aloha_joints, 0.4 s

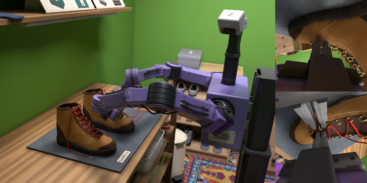R joints 100 -3 92 70 -65 -115 32, 547 92 109, 36 -9 -93, 91 -19 37, 3. L joints 130 43 34 92 17 -58 77, 559 136 103, 7 -80 -59, 91 -19 37, 12. Torso joints 601. Base. Camera 58 1267 671, 30 -89 -34, -94 -33 4
[2.275, 0.742, 0.595, 1.609, 0.302, -1.010, 1.339, 0.13, 1.746, -0.055, 1.602, 1.229, -1.130, -2.002, 0.564, 0.03, 0.601, 0.000, 0.000, 0.000]

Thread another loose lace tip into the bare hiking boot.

[2.270, 0.736, 0.598, 1.615, 0.297, -0.988, 1.328, 0.13, 1.734, -0.033, 1.614, 1.257, -1.160, -1.963, 0.543, 0.00, 0.601, 0.000, 0.000, 0.000]
